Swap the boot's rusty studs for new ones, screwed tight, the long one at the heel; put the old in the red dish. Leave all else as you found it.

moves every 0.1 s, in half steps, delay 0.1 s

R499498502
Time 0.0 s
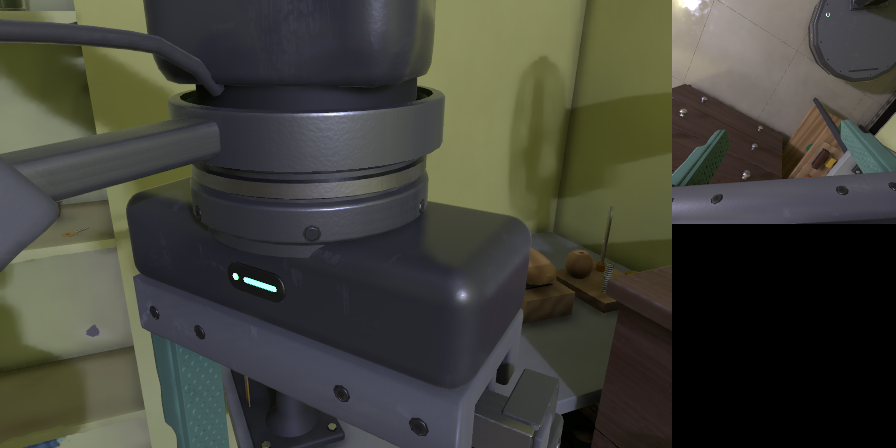C520 R498541286500600500417500556110e425437322

R492496520501502498500
R481494548501506496500
R469490578503510493500
R465488594504514491500
R462486601504514491500
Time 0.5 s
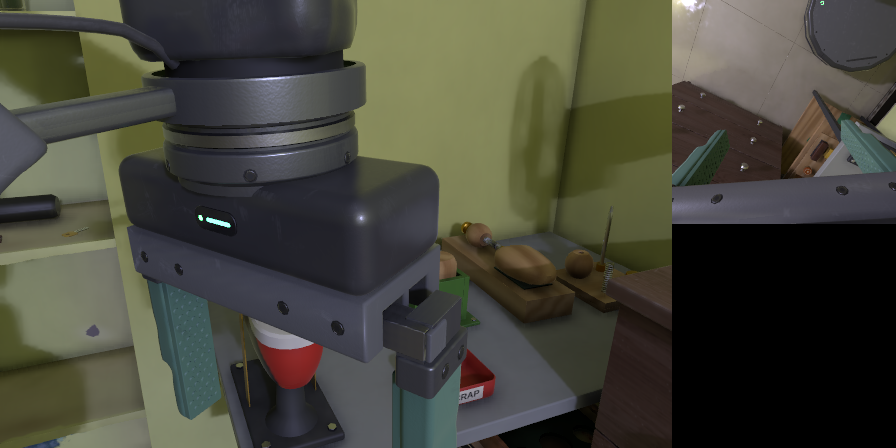C520 R493540297504600501420502561110e418435326

R461486603506514491500
R461486603506514491500
R461488603507514492500
R463488604507514492500
R463486604507514492500
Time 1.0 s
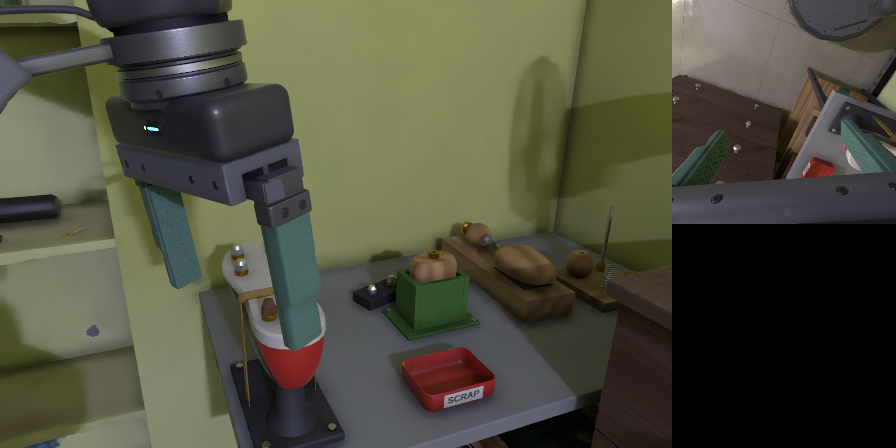C520 R483537324512599504430506571110e398433331

R463486604507514492500
R461486603508512490500
R461488603508512490500
R463486604507514492500
R465486604509514493500
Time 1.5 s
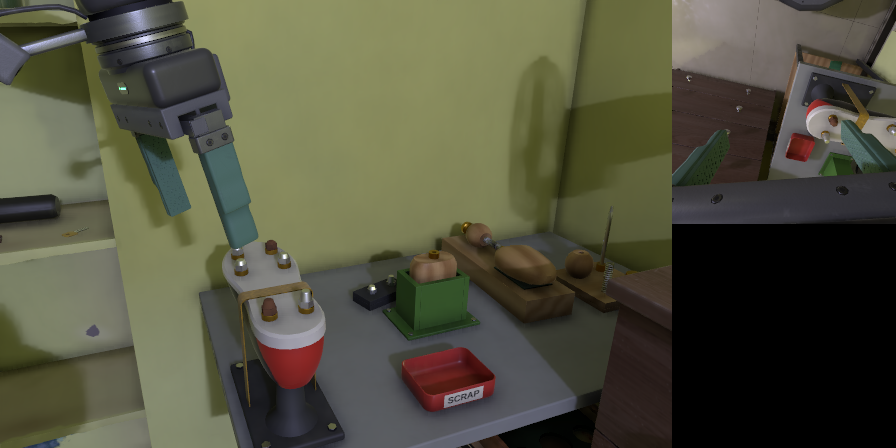C520 R473533352522597508440507579110e382433325

R465488604509512493500
R463486604509512493500
R463486604509514493500
R463486604509514493500
R464488606509512493500
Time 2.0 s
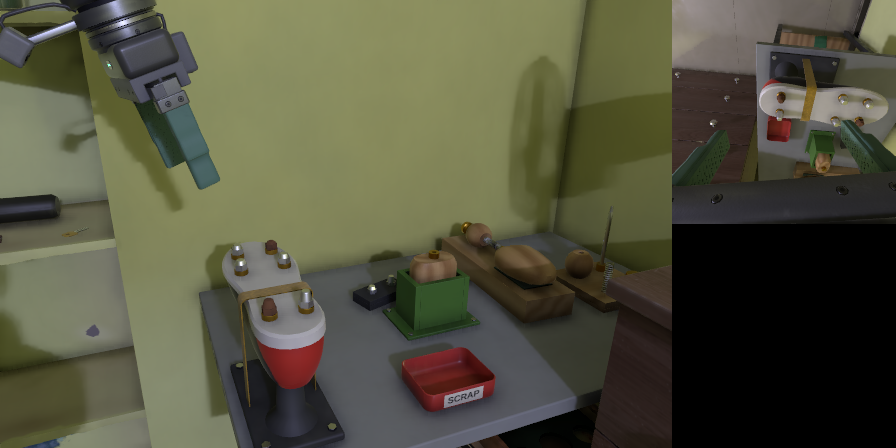C520 R462530379530595511451505587110e383434317

R465488604509512493500
R466486601511512494500
R470488585509510493500
R478492566509506495500
R486496540505504498500
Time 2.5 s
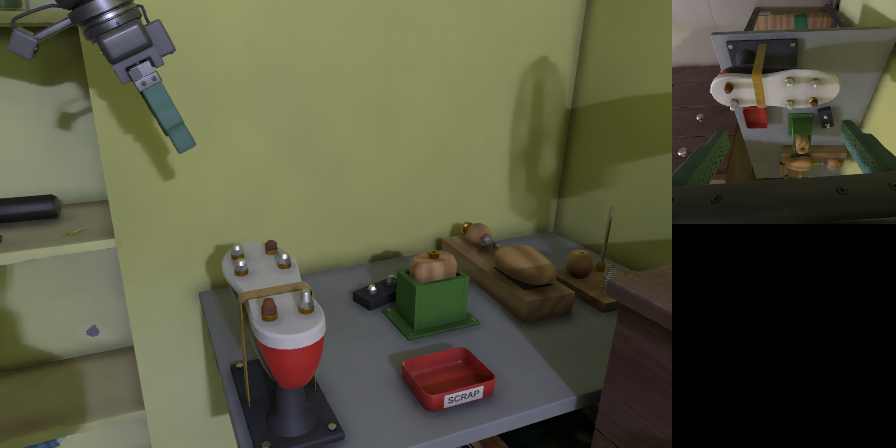C520 R453526403537592514461502592110e391433322

R496498516
hold
hold
R503502499501504503500
R513518488507522509500
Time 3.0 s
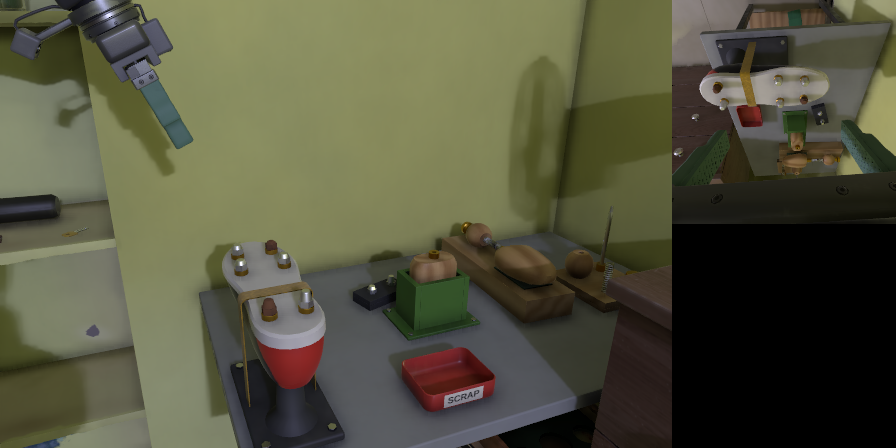C520 R452526407538591515462500593110e393433324

R530538473512544518460
R542554461516564526460
R548562455515576527460
R551566454512580529500
R551566454510582528460
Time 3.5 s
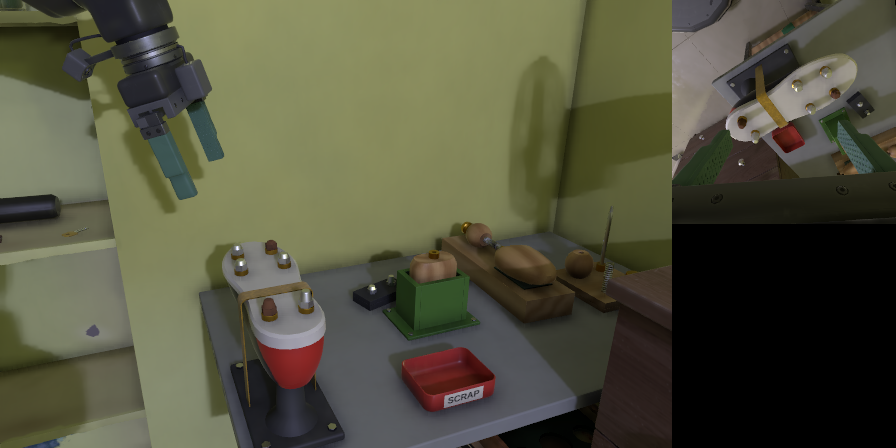C520 R462539398525596510515486598093e395433332

R552566452507584526460
R550564451505584526462
R549562453502582522500
R546558456497576518500
R535546467496560516500
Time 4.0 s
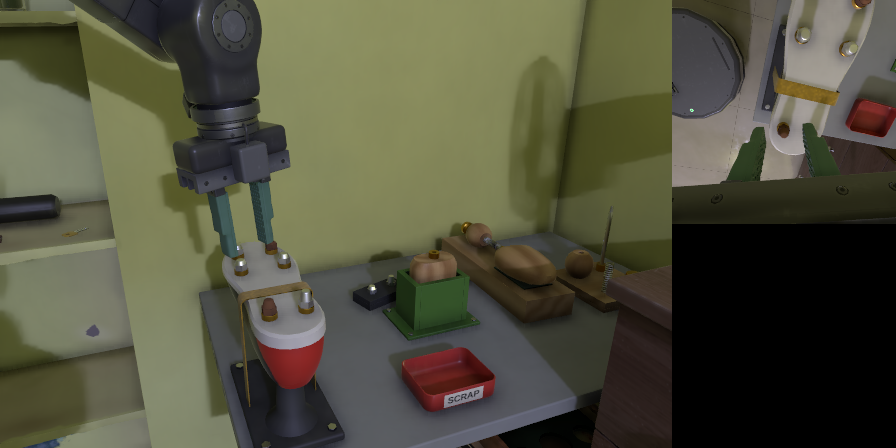C520 R476556386506600503581493558032e411435348

R522530477496542509500
R512514487499522504500
hold
hold
hold
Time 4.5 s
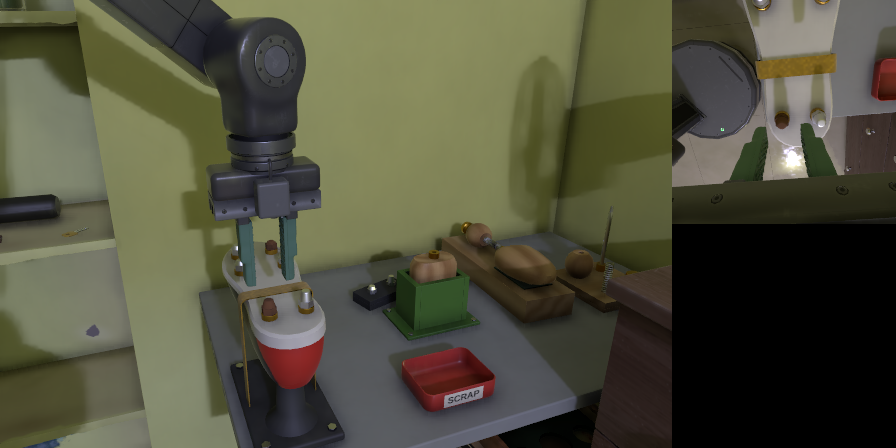C520 R480562382500600500594500535032e421438353

hold
hold
R496498499
hold
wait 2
R498522499
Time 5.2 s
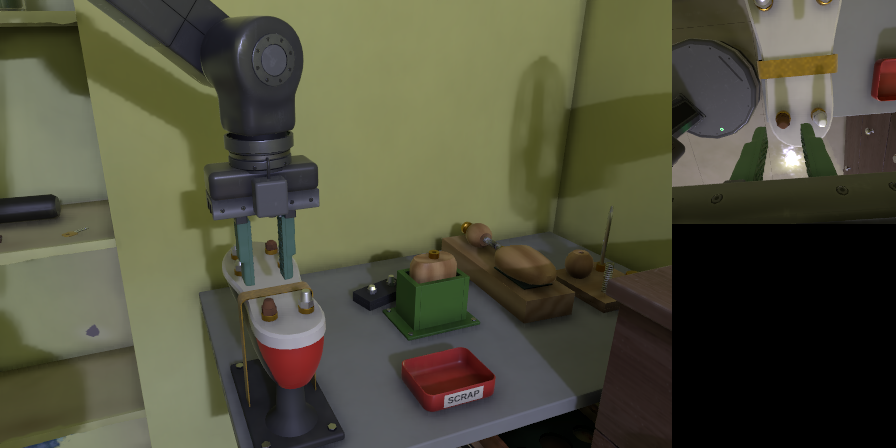C520 R480562382500600500594500535032e421438353

R497542497
R497544497
R499534497500498500500
R498520499
R498506499
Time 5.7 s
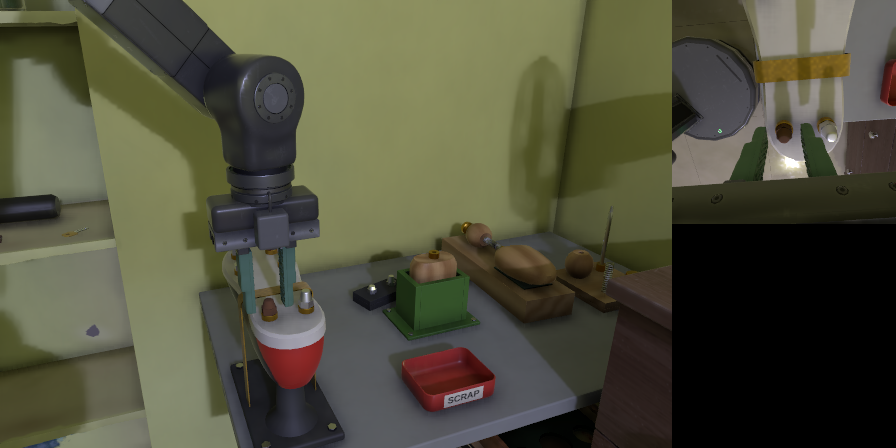C520 R480571381500600500593500536032e426440357

hold
R498498499500500500474
hold
hold
hold
hold
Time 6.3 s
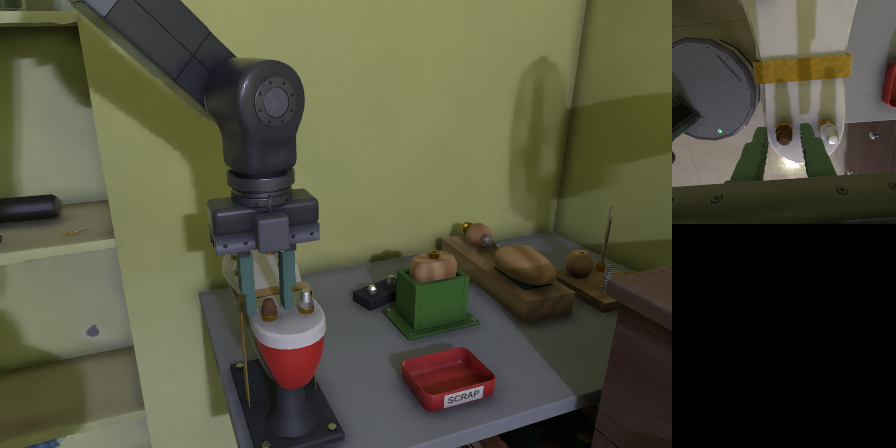C520 R480571381500600500593500536022e426441358

hold
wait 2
R498498499500478500500
R498498499500452500500
R498498499500424500500
R498498499501404498500
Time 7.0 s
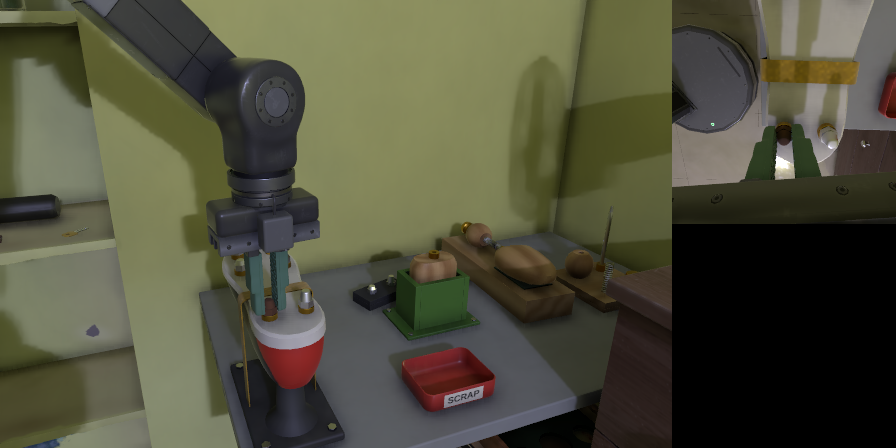C520 R480571381499600500586500551014e427441358

R498498499501394498500
R500498500500392500500
R500498500500392500500
R500498500502392501500
R500498500502390501500
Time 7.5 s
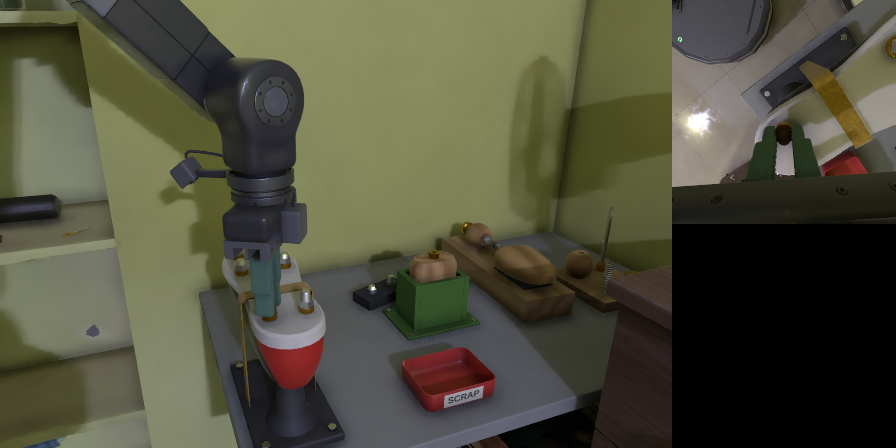C520 R480571381500600500509500600014e426441358

R500498500500390500500
R500498500501392498500
R499498502500392500500
R499498502500392500500
R499498502502392501500
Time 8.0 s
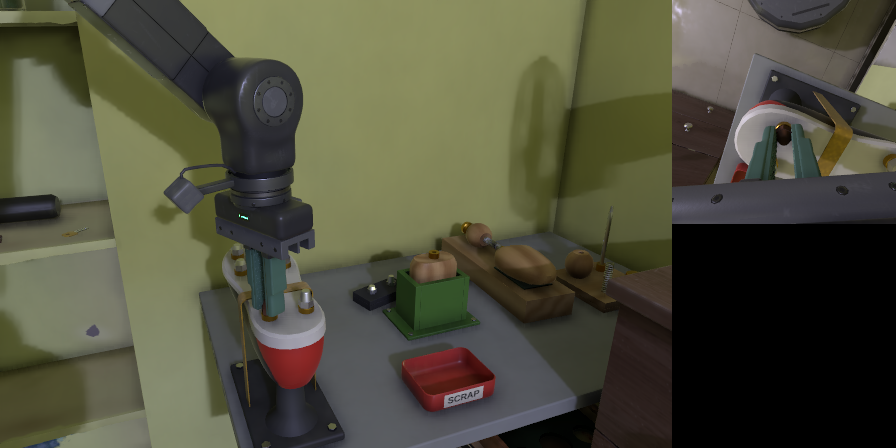C520 R480571381500600499420500561014e426441358

R499498502502392501500
R499498502500392500500
R497498501500390500500
R497498501502390501500
R497498501502392501500
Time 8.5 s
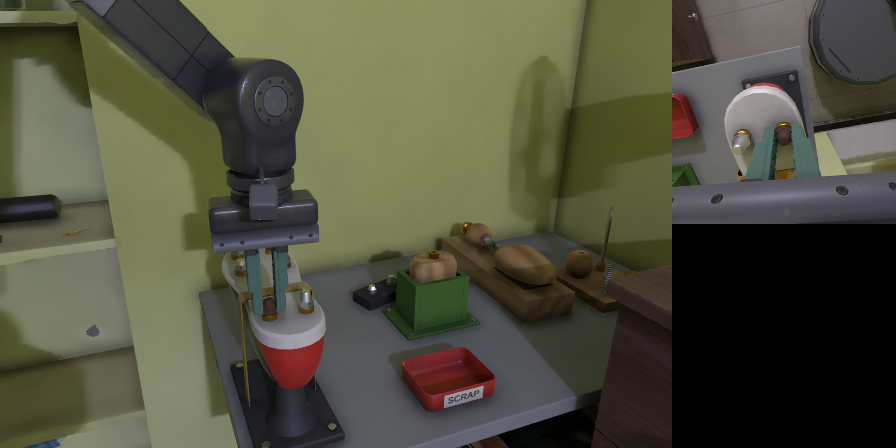C520 R480571381500600500406500465014e426441358

R497498501500392500500
R497498501500392500500
R497498501500392500500
R497498501500392500500
R496498500500394500500
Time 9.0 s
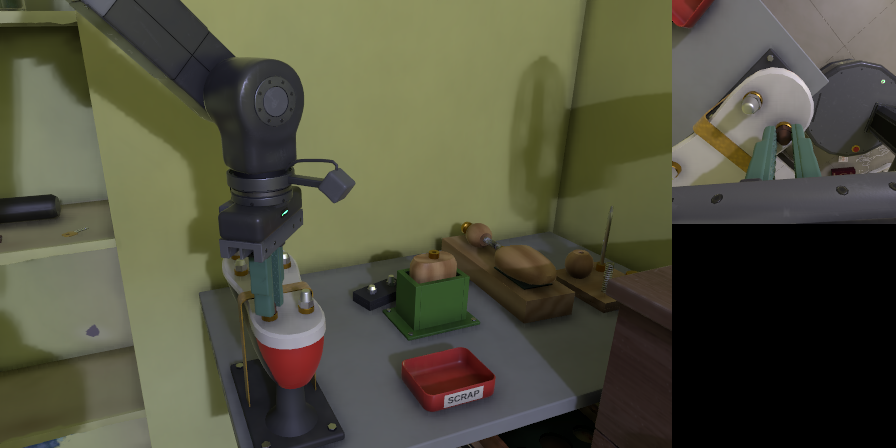C520 R480571381500600500479500402014e426441357

R496498500499414502500
R496498500499438502511
R496498500500466500500
hold
hold
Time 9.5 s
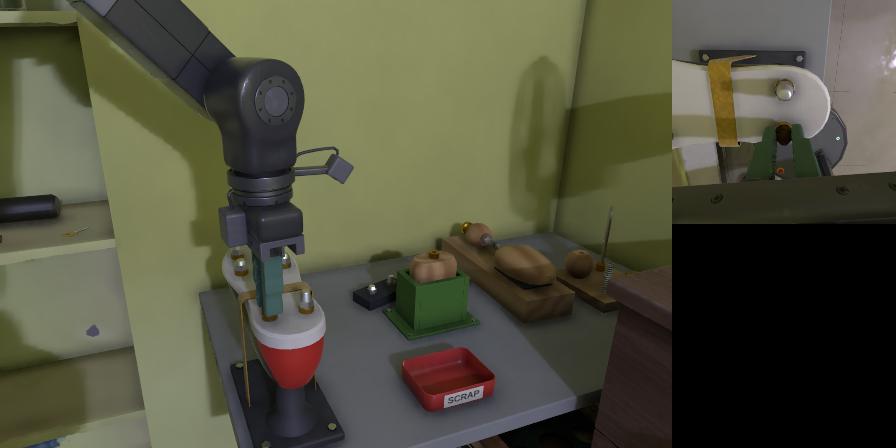C520 R480571381500600500546500411014e426441358

hold
hold
R501500498502508501500
R501500498500546500500
R498500499500588500500
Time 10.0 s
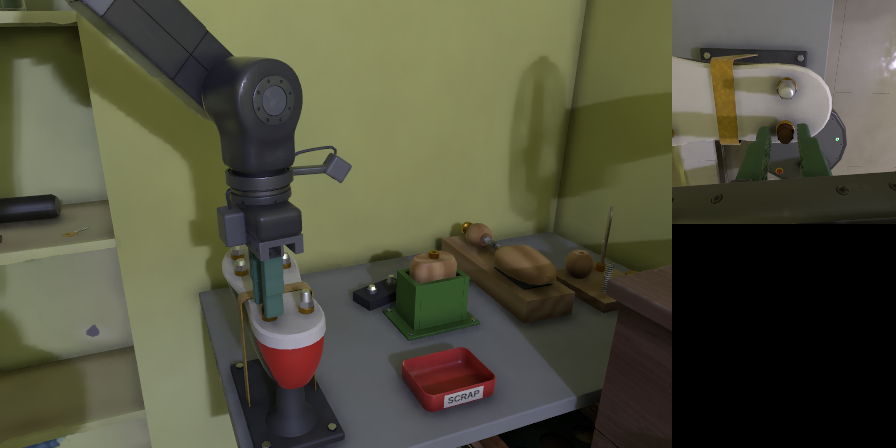C520 R480571381500600500544500410025e426441357

R497498501500608500500
R498498499500612500500
R498500499500612500500
R498500499500612500500
R498498499500612500500
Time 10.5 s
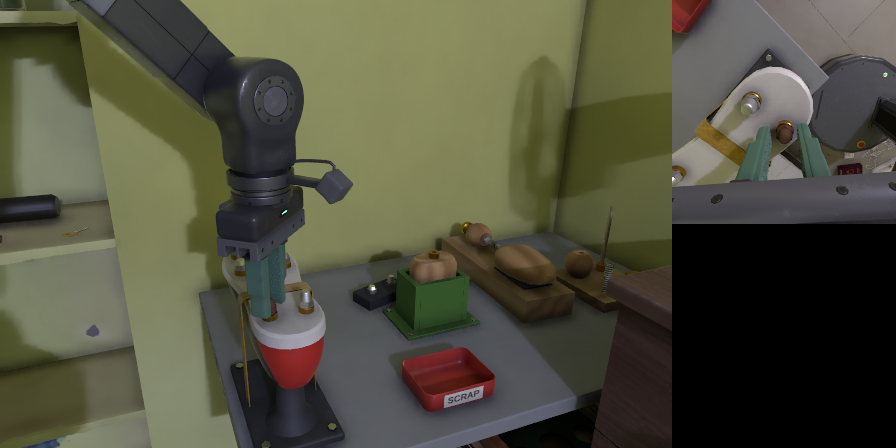C520 R480571381500600500454500411025e426441357

R498498499500612500500
R498500499500610500500
R498500499500610500500
R498498499500612500500
R498498499500612500500
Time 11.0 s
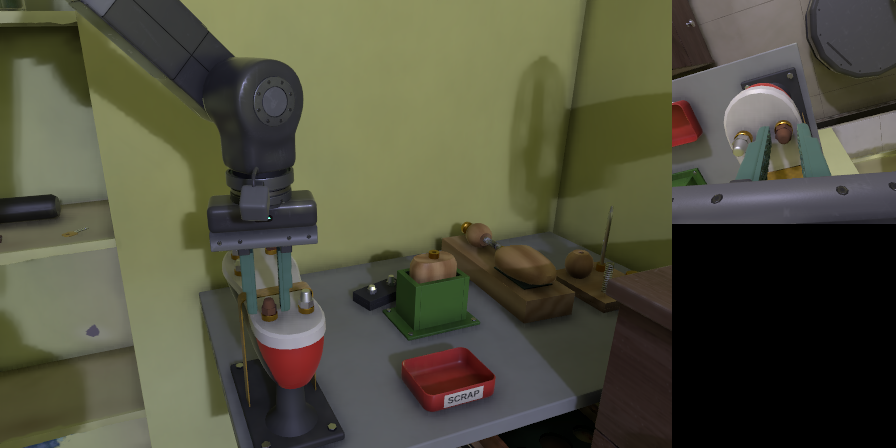C520 R480571381500600500400500494025e426441357

R498500499500612500500
R500500500500612500500
R500498500500612500500
R498498499500612500500
R498500499500612500500
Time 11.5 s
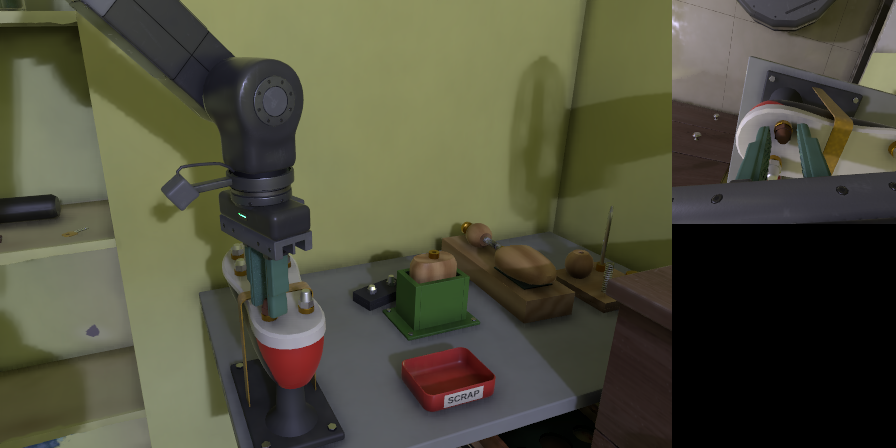C520 R480571381500600500444500583025e426441358

R498500499500612500500
R498498499500612500500
R498498499500612500500
R498498499500612500500
R498500499500612500500
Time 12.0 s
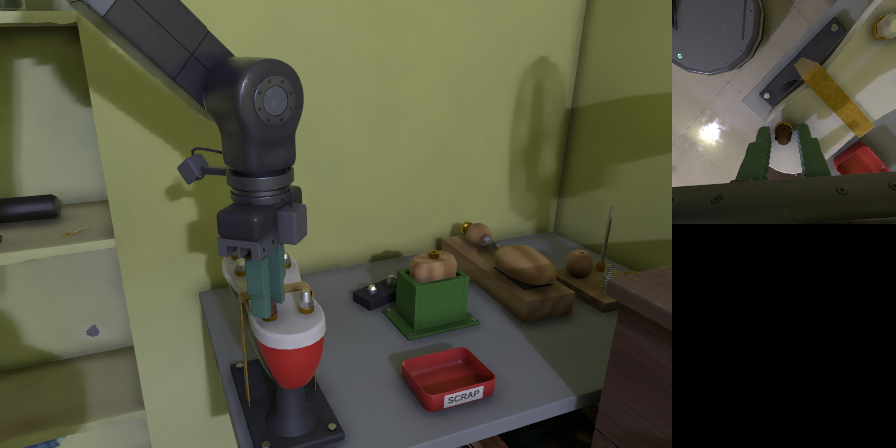C520 R480571381500600500543500590025e426441358

R498500499500612500500
R499500497500608500500
R499498497500594500500
R498498499500574500500
R497498501500542500500
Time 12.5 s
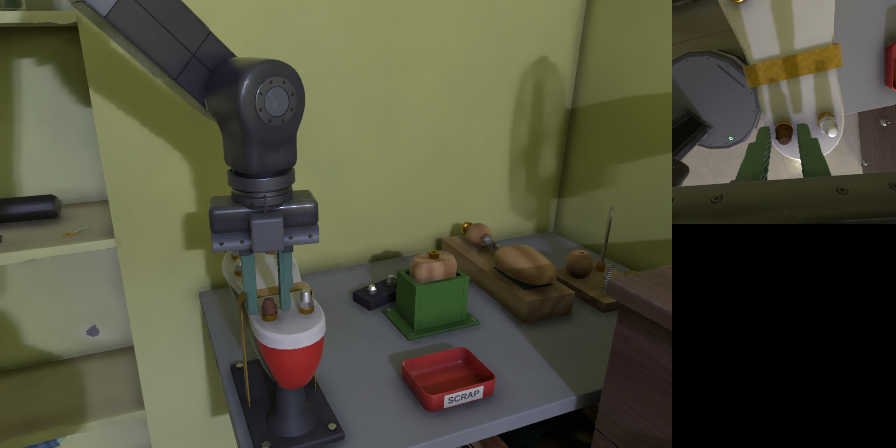C520 R480571381499600500599501514025e426441357

hold
R498500499
R499500497501500498481
hold
hold
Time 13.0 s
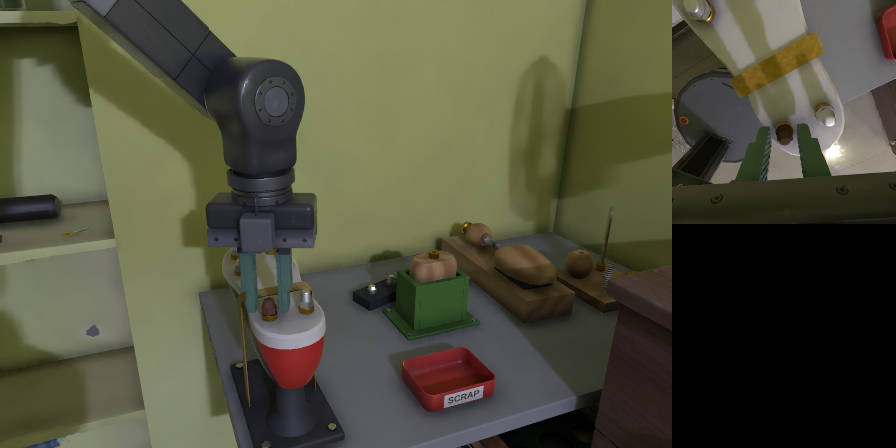C520 R480571381500600500600500495025e426441357

hold
hold
hold
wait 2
R497498501500454500500
R497498501500408500500
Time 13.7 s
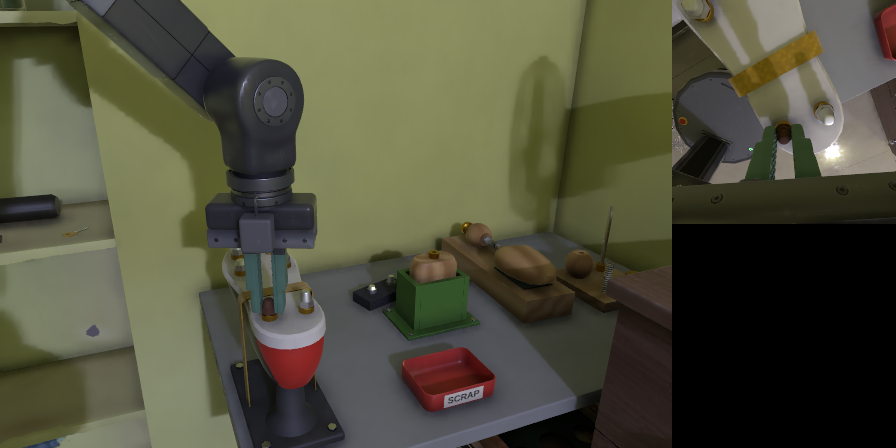C520 R480571381500600500600500499014e426441357

R497498501500388500500
R497498501500388500500
R497498501500388500500
R497498501500386500500
R497498501500386500500
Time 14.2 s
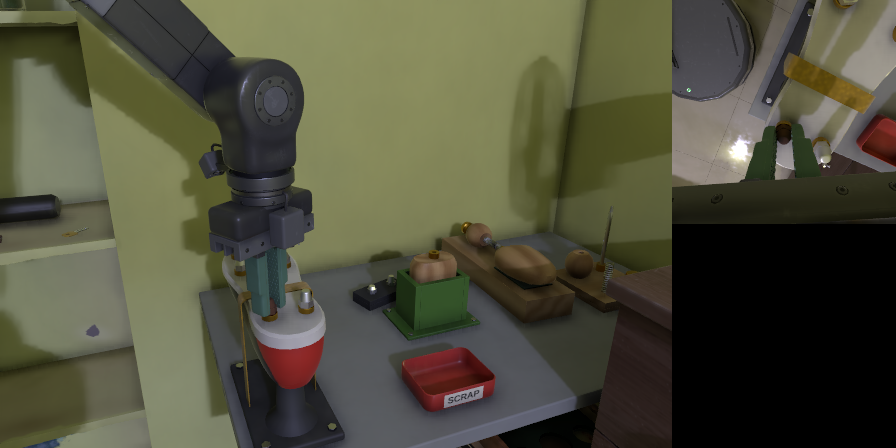C520 R480571381500600500554500584014e426441357

R497498501500388500500
R497498501500388500500
R497498501500386500500
R497498501500386500500
R497498501500386500500
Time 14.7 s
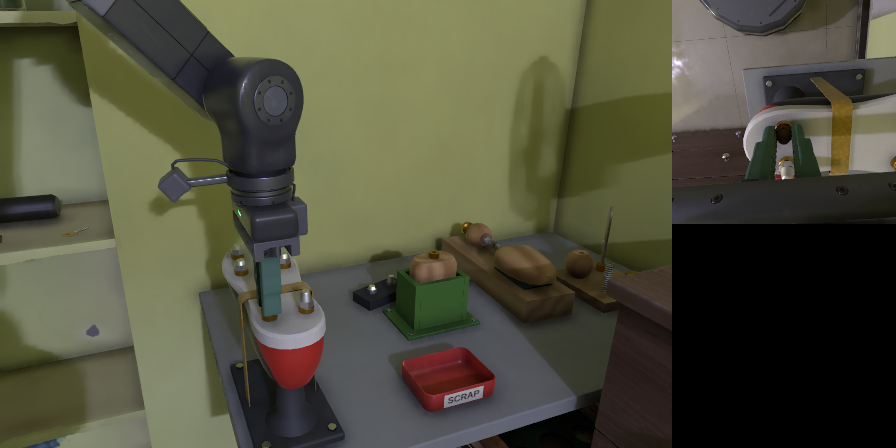C520 R480571381500600500455500589014e426441358

R498498499500388500500
R498498499500388500500
R498498499500388500500
R498498499500388500500
R498498499500388500500
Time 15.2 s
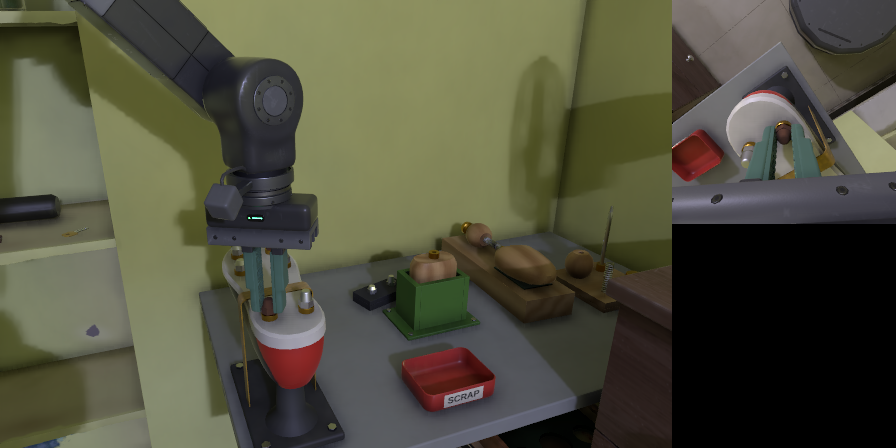C520 R480571381500600500400500506014e426441357

R498498499500388500500
R498498499500388500500
R498498499500388500500
R498498499500388500500
R498498499500388500500
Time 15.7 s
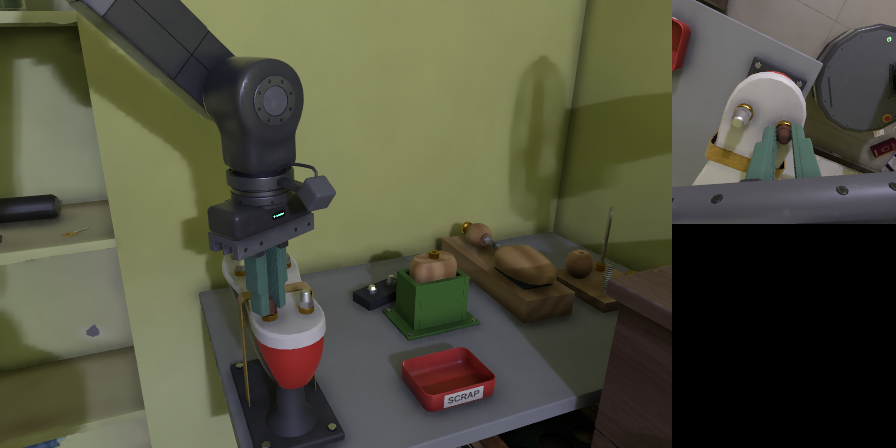C520 R480571381500600500444500417014e426441357

R498498499500388500500
R498498499500390500500
R497498501500406500500
R497498501500426500511
R497498501502458501500
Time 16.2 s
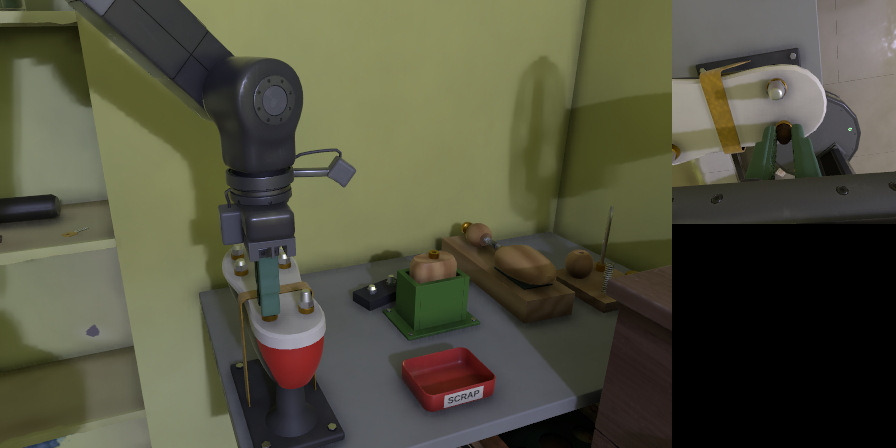C520 R480571381500600500535500406014e426441357

hold
R498498499500498500500
R498500499500508500500
R498500499500546500500
R500500500500588500500
